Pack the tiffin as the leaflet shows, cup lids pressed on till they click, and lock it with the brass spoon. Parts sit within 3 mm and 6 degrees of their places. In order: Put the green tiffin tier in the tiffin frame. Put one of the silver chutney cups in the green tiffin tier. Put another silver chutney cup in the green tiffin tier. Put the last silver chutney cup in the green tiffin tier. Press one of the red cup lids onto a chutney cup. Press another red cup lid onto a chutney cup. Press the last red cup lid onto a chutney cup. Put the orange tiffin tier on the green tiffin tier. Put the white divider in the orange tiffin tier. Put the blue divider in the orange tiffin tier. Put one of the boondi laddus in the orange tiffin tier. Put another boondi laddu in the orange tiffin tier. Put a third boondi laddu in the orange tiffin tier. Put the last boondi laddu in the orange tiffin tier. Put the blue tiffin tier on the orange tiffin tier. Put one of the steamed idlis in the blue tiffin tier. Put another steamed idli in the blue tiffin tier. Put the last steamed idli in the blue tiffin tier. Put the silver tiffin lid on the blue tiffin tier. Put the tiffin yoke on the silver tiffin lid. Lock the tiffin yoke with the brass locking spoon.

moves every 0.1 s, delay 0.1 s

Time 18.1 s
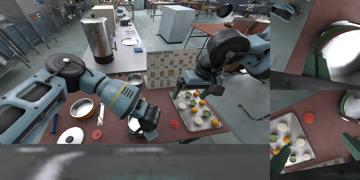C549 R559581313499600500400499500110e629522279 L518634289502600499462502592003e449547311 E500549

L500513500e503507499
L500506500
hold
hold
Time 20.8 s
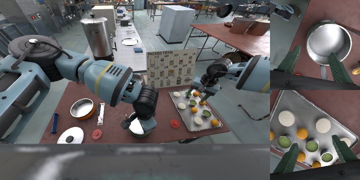C549 R593613337500600499417500556070e635539276 L512613294502600500461501592060e437533311 E500549

R527525518501516499500 L454463511
R518517512501513500500 L449471509
R510509507501510500500 L445475507
R504503503 L443480505e442493472
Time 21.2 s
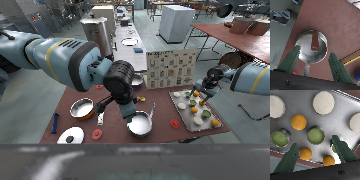C549 R607627346500600500436500576070e633544279 L491594299502600500462500592060e414523305 E500549

R500501501500502500500 L442484503e443497467
L440489502e443504462
L439492501e448509458
L439496500e451513454
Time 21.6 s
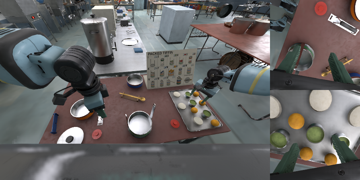C549 R608628347500600500440500580070e633544279 L465586301502600501462500592060e388522290 E500549

L439498499
L438500498
L438503497
L439505497
